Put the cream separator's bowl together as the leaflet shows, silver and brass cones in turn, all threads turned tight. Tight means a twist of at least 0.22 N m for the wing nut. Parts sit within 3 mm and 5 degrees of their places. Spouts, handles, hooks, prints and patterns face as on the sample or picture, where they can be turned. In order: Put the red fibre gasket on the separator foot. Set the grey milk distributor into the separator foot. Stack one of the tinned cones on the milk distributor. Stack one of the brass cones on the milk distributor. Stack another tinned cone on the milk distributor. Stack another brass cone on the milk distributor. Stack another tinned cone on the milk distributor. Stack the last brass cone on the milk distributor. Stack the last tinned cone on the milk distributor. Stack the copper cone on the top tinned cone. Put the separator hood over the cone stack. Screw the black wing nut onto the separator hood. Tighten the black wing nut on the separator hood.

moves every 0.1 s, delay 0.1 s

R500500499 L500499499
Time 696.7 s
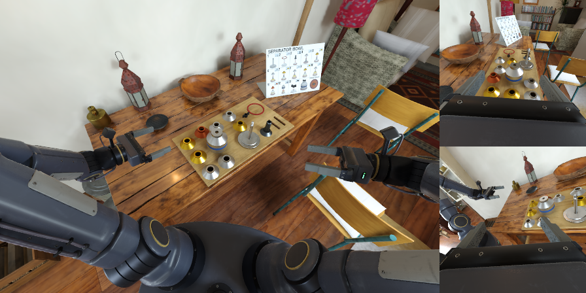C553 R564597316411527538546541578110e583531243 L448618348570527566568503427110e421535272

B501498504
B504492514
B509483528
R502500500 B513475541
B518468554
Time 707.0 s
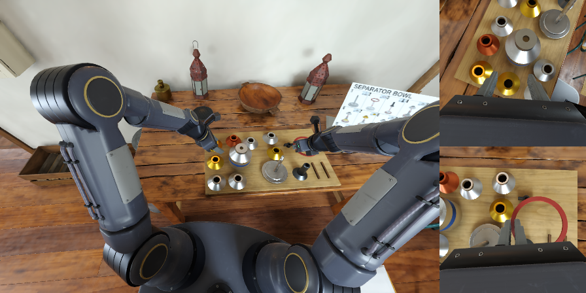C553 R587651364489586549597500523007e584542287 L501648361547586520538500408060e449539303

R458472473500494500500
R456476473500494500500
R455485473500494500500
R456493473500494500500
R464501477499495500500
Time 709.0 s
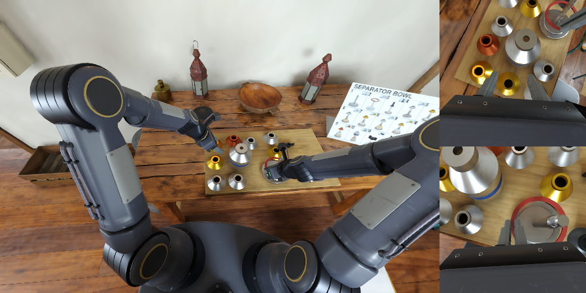C553 R556670343477586545592504538007e596550288 L501648361548586520538500408060e449539303

R499517499501500500513
R499508499
hold
hold
hold
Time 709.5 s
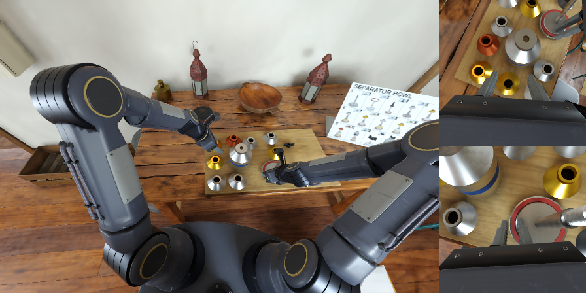C553 R556676343477586546592504538020e604559294 L501648361548586520538500408060e449539303

hold
hold
hold
R500500499
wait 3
R504491495500502500500 L507505489500501500500
R509481490500503500500 L516511479500502500500
R520472488500505499500 L525517468500503500500
R530469489500507499528 L530521462500504500500
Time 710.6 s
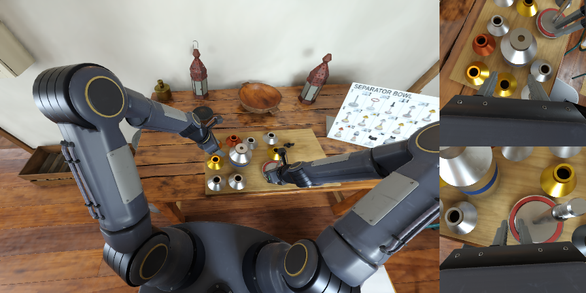C553 R558673341478586547593504536020e603555290 L504651357548586519537500407060e450540303

R540471495500508499500 L532523458499505501500
R545477499499507499500 L531521461500505501500
R549482504499507498500 L526518467500504500500
R548487507500507498500 L517512478
R548490509500507499500 L508506488
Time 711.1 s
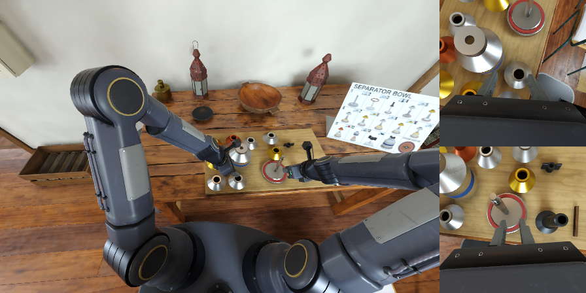C553 R578660340486586548597502524033e596542273 L520661339548586515530500405060e455544310

R548492510500507499500 L503502495500501500500
R536494508500506499500
R525496506500504499500
R512498503500502499500
R504499500 L499499499
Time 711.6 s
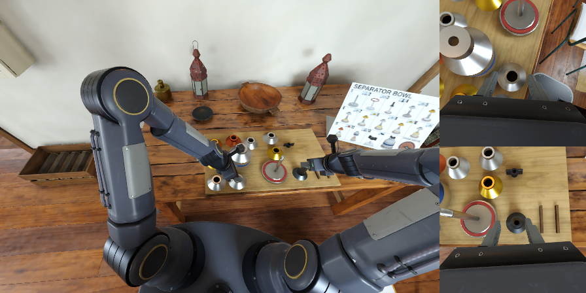C553 R599656345492587549599501514048e595541272 L522663336548586515529500404060e456545312

hold
hold
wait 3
R498499500
hold
hold
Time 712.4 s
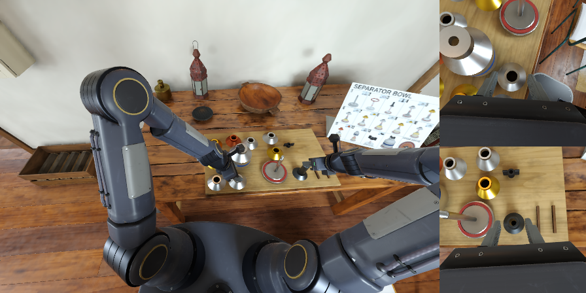C553 R600656345493587549599500513048e595541273 L522663336548586515529500404060e456545312

hold
R499507500
R499516502
R499524504
R499525505
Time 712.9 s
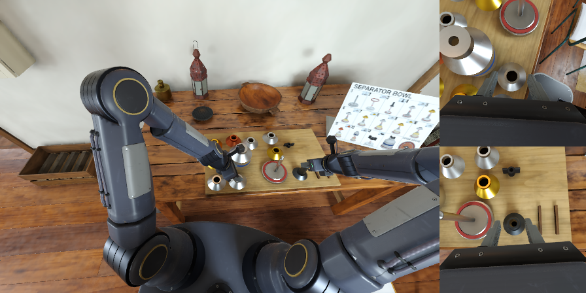C553 R600661346493587549599500513048e598543275 L522663336548586515529500404060e456545312

R499521504
R499515503
R499507501
hold
hold
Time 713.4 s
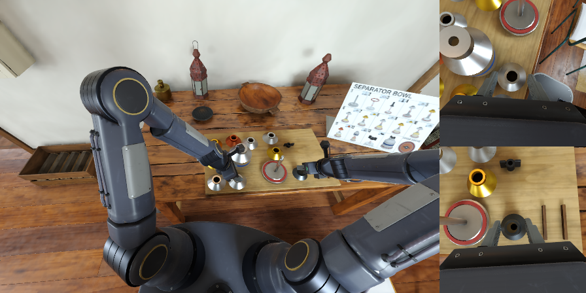C553 R600669348493587549599500513048e605551279 L522663336548586515529500404060e456545312

R499499499501500500467
hold
hold
hold
hold
hold
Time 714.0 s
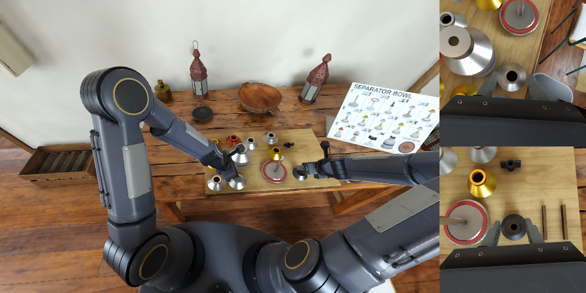C553 R600669348493586550599500513048e606551278 L522663336548586515529500404060e456545312

hold
hold
hold
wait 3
R497486499500499500500
R495471499500497500500
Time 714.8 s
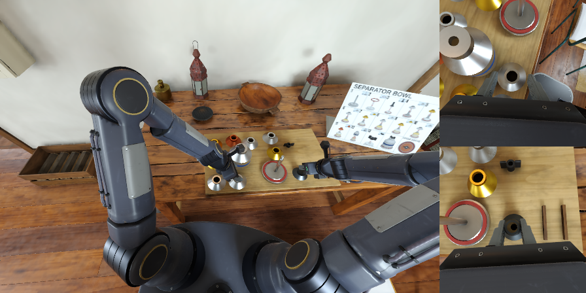C553 R600669348493586550599500513029e605550278 L522663336548586515529500404060e456545312

R489456500500494499500e464469487
R484449500500493499500e462469481
R480444500500493500500e464472474
R477446500500493500500e472479471
R473447501500493500500
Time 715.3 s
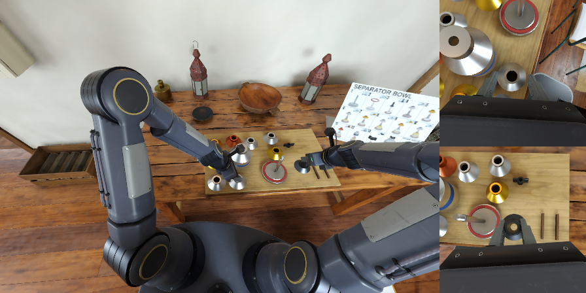C553 R594648348489586549597500523029e590537270 L522663336548586515529500404060e456545312

R469453501500493500500
R460465502500493500500
R453479502500493500500
R457493501500494500500
R469502500500496500500
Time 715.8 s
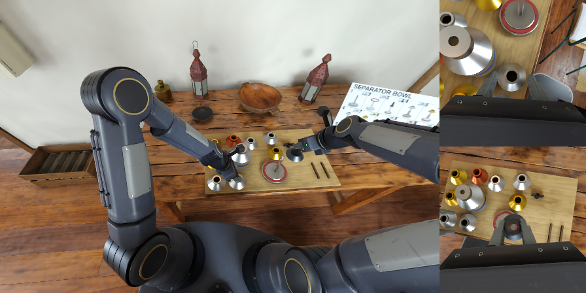C553 R576628349483587547594500535029e583532258 L522663336548586515529500404060e456545312

R484504500
hold
R499499499
hold
R499501499 L499500499
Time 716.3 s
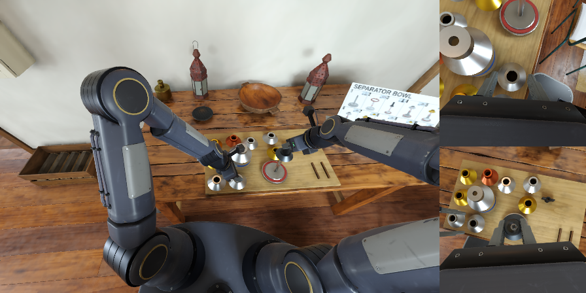C553 R568629349481587546593500538029e581531259 L522663336548586515529500404060e456545312

R499511499 L500504500
R499522499 L502509500
R500534500 L503513500
R500542499 L503514499
R500546499 L503515500
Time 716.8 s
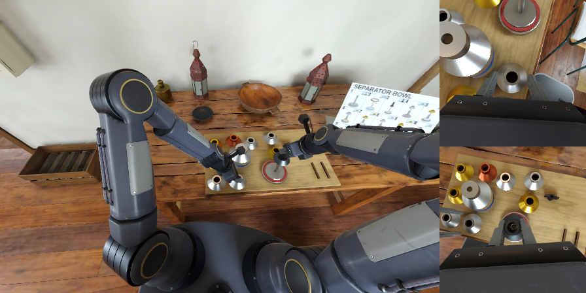C553 R568640349481587546593500538029e582533265 L523667336548586515529500404060e456548316

R499544498 L504515501
R499541499 L503514500
R499534499501500501500 L502511500
R499524499 L502509499
R499515499 L501507499
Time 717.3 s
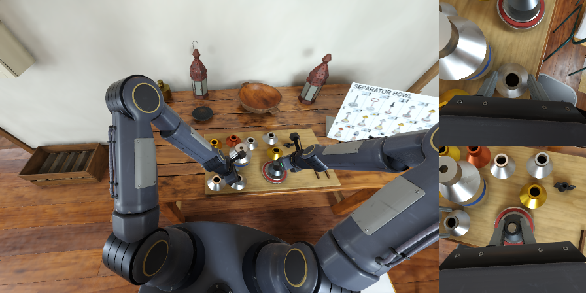C553 R568662349481586547593500538029e593544284 L525675337548586515529500404060e456557324

R499507499 L500504500
L500501500
hold
R499499499500500500518 L499499499500500500467
hold
hold
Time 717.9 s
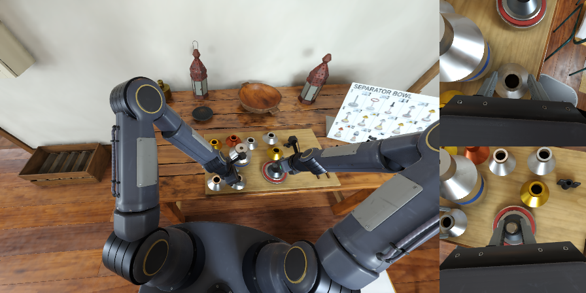C553 R568664349481586547593500538029e594546285 L525676337548586515529500404060e456559325

hold
hold
hold
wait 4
R501500499
hold
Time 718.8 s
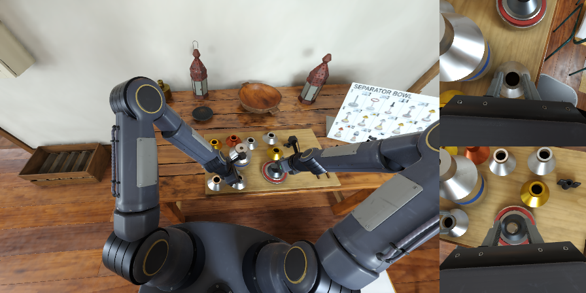C553 R568664349481586547592500538047e594546285 L525676337548586515529500404038e456559325

hold
hold
R504496488 L500488499500502500500
R511492476500500500514 L501476499500505500500
R520485463 L503462498500508500500
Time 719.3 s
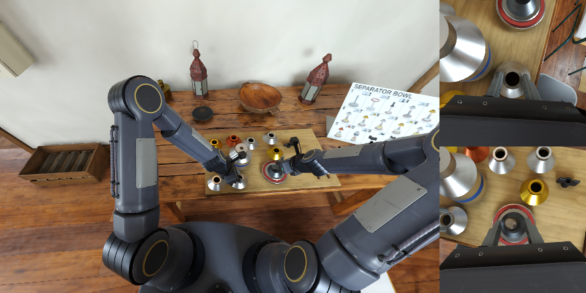C553 R569664346481586547593500538047e595546283 L525673336549586514527500404038e457557323

R526480459 L505454499500509500500e512462457
R531474463501500500500 L510450501500510500500
R532471469 L515451502500511500500
R528475478 L523455504500511500500
R520481487 L529460506500511500500
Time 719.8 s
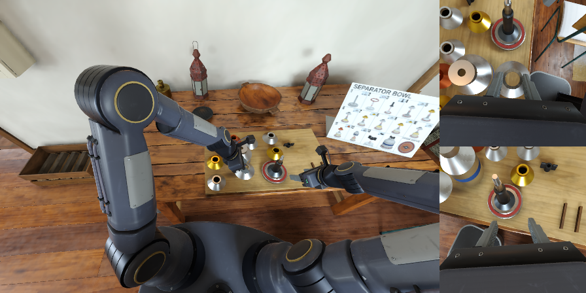C553 R584652329481586548593500538061e598539257 L530650338550586505509500400038e462540304

R511489494 L536468508500511500500
L541475509500510500500
L546482510500510499500
L548489510500511499500
L547496510500511499500
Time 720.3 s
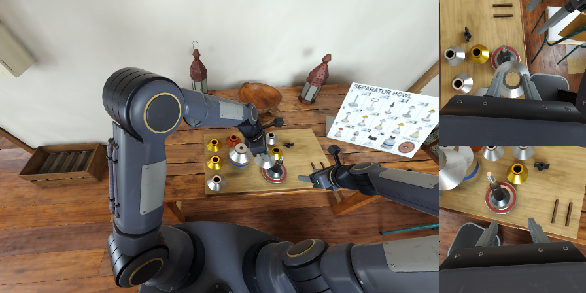C553 R588648327481586547592500538061e594536251 L551636343550586495490500400038e474540300

L544499510500510499500
L537501508500508499500
L525501505501505499500
L511500502
L503499500
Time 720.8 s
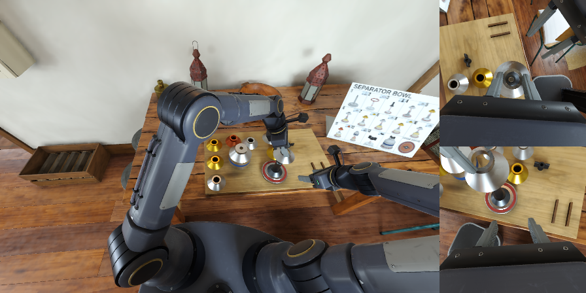C553 R588648327481586547593500538061e594536251 L570637347549586488476500403038e488550307

L499499499500500500500
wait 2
L499499500
hold
L498505500
L496515499
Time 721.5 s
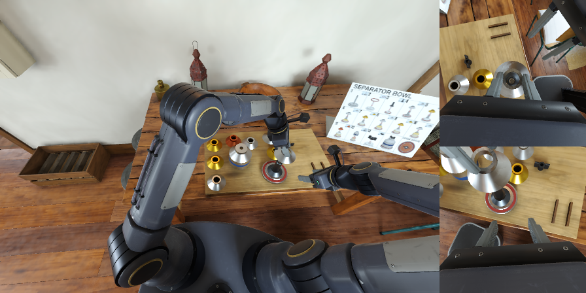C553 R588648327481586547593500538061e594536251 L570637347549586488476500403038e489551308

L495527499
L496538499
L498544499
L499546499
L498542500
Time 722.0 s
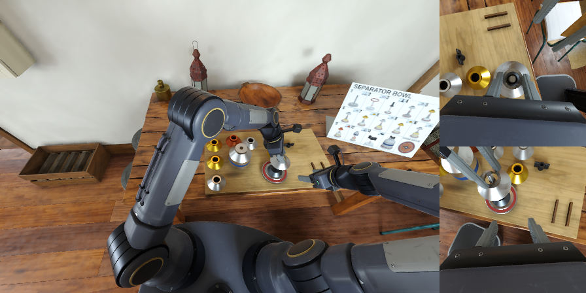C553 R588648327481586547593500538061e594536251 L569652347549586488476500403038e491557313

L499536499
L499528499
L499519499
L499511500500500500520
L499504499
